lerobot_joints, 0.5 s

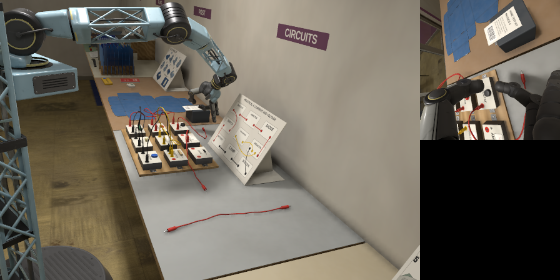R joints 30 81 39 57 0 59 37, 902 -17 148, 0 65 -76, 57 -62 -53, 20, tips 0 -24 157, 30 123 158, 0 19 159, -30 123 159. Torso joints 707. Base. Camera -431 -1201 712, 72 58 -39, 65 -75 8
{"j1.pos": 30.3, "j2.pos": 81.0, "j3.pos": 38.9, "j4.pos": 57.1, "j5.pos": 0.0, "j6.pos": 59.2, "j7.pos": 37.0, "grip.pos": 13, "thumb_x.pos": 0.0, "thumb_y.pos": -23.5, "thumb_z.pos": 157.5, "index_x.pos": 30.3, "index_y.pos": 123.4, "index_z.pos": 158.3, "middle_x.pos": 0.0, "middle_y.pos": 19.5, "middle_z.pos": 159.4, "ring_x.pos": -30.3, "ring_y.pos": 122.5, "ring_z.pos": 159.0, "t1.pos": 707.3, "forward.pos": 0.0, "left.pos": 0.0, "turn_left.pos": 0.0}

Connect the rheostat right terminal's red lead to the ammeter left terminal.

{"j1.pos": 45.1, "j2.pos": 90.0, "j3.pos": 53.3, "j4.pos": 71.8, "j5.pos": -5.2, "j6.pos": 27.4, "j7.pos": 0.1, "grip.pos": 13, "thumb_x.pos": 0.0, "thumb_y.pos": -23.5, "thumb_z.pos": 157.2, "index_x.pos": 30.3, "index_y.pos": 124.4, "index_z.pos": 156.9, "middle_x.pos": 0.0, "middle_y.pos": 20.8, "middle_z.pos": 159.8, "ring_x.pos": -30.3, "ring_y.pos": 124.9, "ring_z.pos": 156.9, "t1.pos": 708.0, "forward.pos": 0.0, "left.pos": 0.0, "turn_left.pos": 0.0}
